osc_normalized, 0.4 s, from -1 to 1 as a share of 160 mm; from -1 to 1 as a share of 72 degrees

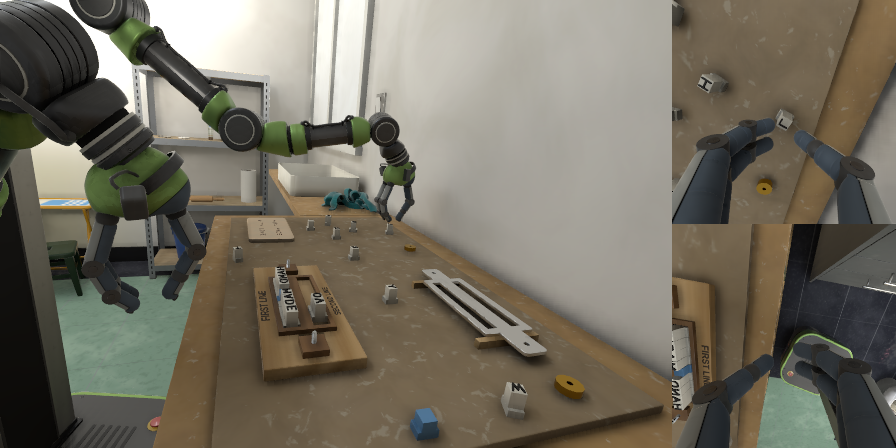R 405 -289 899, 0 0 -100, -86 -51 -1, 21, tips 0 -20 145, 12 18 147, -12 19 147. L 770 275 867, -4 -1 -100, 92 38 -4, 21, tips 0 20 146, 12 -18 146, -12 -18 147. Base. Camera 596 -625 1080, 2 96 -27, 100 0 7

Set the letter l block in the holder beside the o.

[0.000, 0.000, 0.000, 0.000, 0.000, 0.000, 0.66, 0.000, 0.000, 0.000, 0.000, 0.000, 0.000, 0.000, 0.000, 0.000, -0.010, -0.006, -0.128, 0.000, 0.001, 0.014, 0.67, 0.000, 0.000, 0.000, 0.000, 0.000, 0.000, 0.000, 0.000, 0.000, 0.000, 0.000, 0.000]
